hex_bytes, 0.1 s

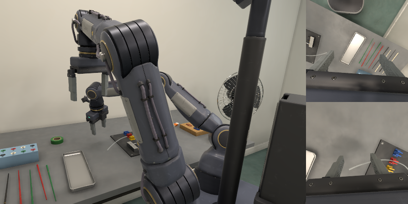R -256 412 996, 0 96 29, 47 -26 84, 64. L -199 155 663, 0 100 0, -60 0 -80, 110. Base. Camera 1309, 2 25 97, 100 -6 0

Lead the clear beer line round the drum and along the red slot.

7FD80076A8018028076B7800800800800800800000800800800
